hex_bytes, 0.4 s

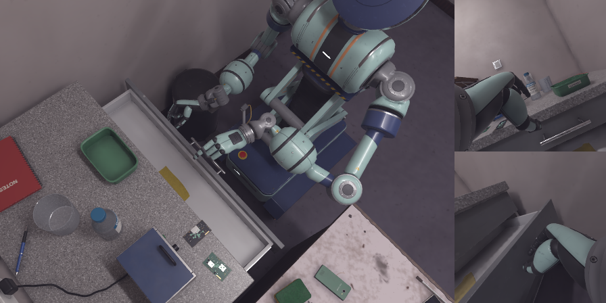R -80 1397 700, -47 48 -74, -84 0 54, 9, tips 15 29 124, 15 62 125, 6 44 74, -10 40 66. L 35 1123 460, -68 68 -28, 52 71 48, 40, tips 15 -9 125, 15 -84 126, 6 -44 74, -10 -40 66. Camera 1438, 9 92 39, 100 -10 0

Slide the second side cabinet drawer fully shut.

98D8E8ADB800800800E098008008007FE81E80380080080080080080080080080080080080095B800800800800800800800800800800800800
